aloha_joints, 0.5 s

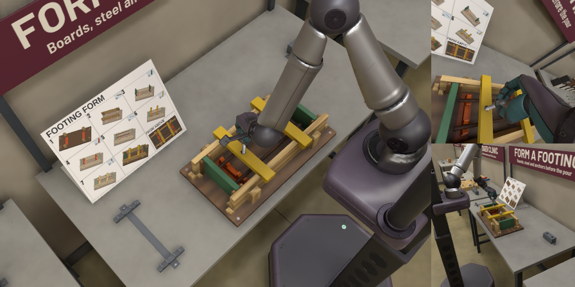R joints -16 43 28 124 85 -54 -30, 416 166 1023, 3 -4 -100, 87 -48 4, 11, tips 15 33 123, 24 58 125, 6 60 125, -10 43 56, -22 42 51. Torso joints 872. Base. Camera -46 713 2154, 38 -35 -85, -69 -72 -1
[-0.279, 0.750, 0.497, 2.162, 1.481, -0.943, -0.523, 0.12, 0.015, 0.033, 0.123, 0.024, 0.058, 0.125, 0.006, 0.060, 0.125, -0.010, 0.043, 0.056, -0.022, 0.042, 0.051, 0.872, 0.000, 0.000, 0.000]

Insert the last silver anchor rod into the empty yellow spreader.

[-0.285, 0.771, 0.488, 2.158, 1.463, -0.945, -0.504, 0.00, 0.015, 0.051, 0.117, 0.023, 0.051, 0.122, 0.006, 0.048, 0.119, -0.011, 0.043, 0.055, -0.022, 0.042, 0.051, 0.872, 0.000, 0.000, 0.000]
